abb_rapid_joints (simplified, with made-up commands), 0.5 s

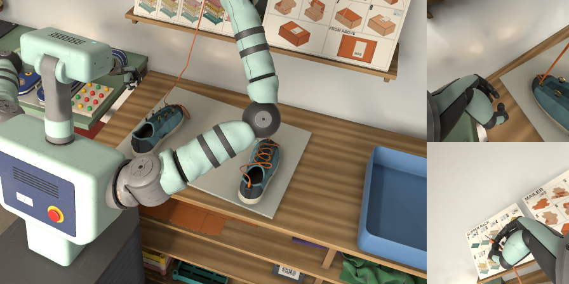R joints 116 72 -44 83 113 -62 113, 575 -137 663, 23 96 -16, 97 -23 1, 0, tips 15 31 91, 16 45 92, 5 38 53. L joints 80 65 -68 97 80 -53 79, 631 166 125, 0 -38 -93, -100 1 0, 5, tips 14 -27 91, 15 -53 92, 5 -36 62. Torso joints 166. Base. Camera -445 -619 1123, 66 28 -70, 43 -90 5
T_ROB_R: MoveAbsJ [115.8,71.9,-44.0,83.3,112.9,-62.4,112.7], v10, fine, tool0;
T_ROB_R: g_MoveTo 0.0;
T_ROB_R: Set_thumb [15.3,31.4,90.8];
T_ROB_R: Set_index [15.9,45.2,92.4];
T_ROB_R: Set_middle [5.4,37.6,52.8];
T_ROB_L: MoveAbsJ [80.5,65.2,-68.2,96.8,80.1,-52.8,79.4], v10, fine, tool0;
T_ROB_L: g_MoveTo 5.2;
T_ROB_L: Set_thumb [14.3,-26.6,90.6];
T_ROB_L: Set_index [14.8,-52.6,91.8];
T_ROB_L: Set_middle [5.3,-36.2,61.9];
Set_torso [165.9];
Set_base [0.0,0.0,0.0];

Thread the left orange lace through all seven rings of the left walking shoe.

T_ROB_R: MoveAbsJ [99.7,93.2,-41.2,103.4,108.8,-52.6,117.8], v300, fine, tool0;
T_ROB_R: g_MoveTo 0.4;
T_ROB_R: Set_thumb [16.8,46.3,81.3];
T_ROB_R: Set_index [18.8,30.0,80.8];
T_ROB_L: g_MoveTo 5.0;
T_ROB_L: Set_thumb [14.5,-26.0,90.6];
T_ROB_L: Set_index [15.0,-52.4,91.8];
T_ROB_L: Set_middle [5.2,-36.3,62.1];
Set_base [0.0,-0.1,0.0];
